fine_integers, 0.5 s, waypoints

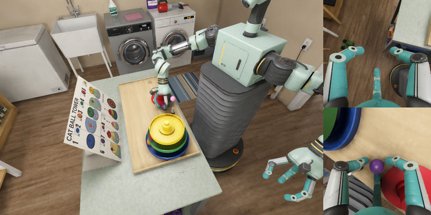R 472 -98 36, 19 34 -92, -20 -91 -37, 43, tips 0 -31 146, 26 15 146, -24 14 146. L 373 521 178, 57 2 -82, 45 -85 28, 69, tips 0 43 146, 37 -21 146, -37 -21 146. Camera 770 490 759, -29 -60 -74, -87 48 -5
47150,-9757,3601,-27448,3276,-2162,4306,0,-3068,14573,2576,1498,14551,-2430,1415,14559,37347,52105,17806,27598,7968,8668,6900,0,4261,14637,3690,-2105,14631,-3662,-2139,14625

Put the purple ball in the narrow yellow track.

47192,-9752,3599,-27444,3277,-2178,3105,0,-2634,14655,2207,1204,14661,-1855,1012,14664,37354,52123,17792,27601,7966,8671,6908,0,4260,14641,3723,-2111,14633,-3688,-2164,14629
